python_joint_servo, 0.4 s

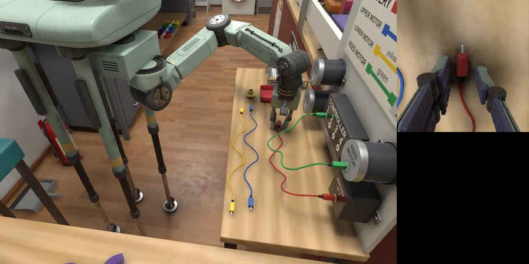R joints -68 109 84 111 -104 -94 -136, 666 113 22, 0 14 -99, 100 5 0, 30. Torso joints 573. Base. Camera 658 -647 598, -29 70 -65, 94 35 -4
arm.servo_j([-1.192, 1.909, 1.470, 1.941, -1.819, -1.643, -2.376])
arm.gripper.move(0.030)
torso.move(0.573)
base.move(0.000, 0.000, 0.000)

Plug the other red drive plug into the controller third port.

arm.servo_j([-1.192, 1.905, 1.473, 1.943, -1.815, -1.640, -2.378])
arm.gripper.move(0.000)
